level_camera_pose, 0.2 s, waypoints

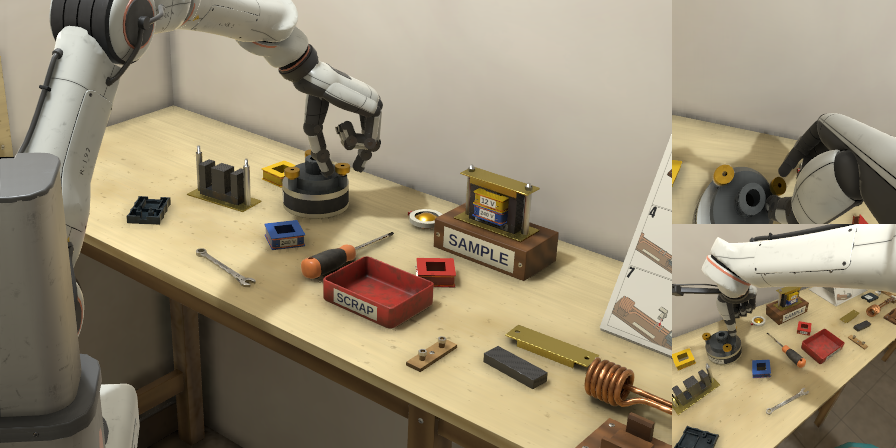R 15 712 1716, 0 100 1, 95 -1 32, 17, tips 22 40 177, 22 94 178, 9 62 105, -14 57 94, -31 56 84. Base. Camera 799, 0 43 90, 100 -1 0
R504678679500600501595499532017t500500500i500500500m500500500r500500500l500500500 B500500500

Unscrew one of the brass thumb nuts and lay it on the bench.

R504678679500600501594499533008t500505500i500493500
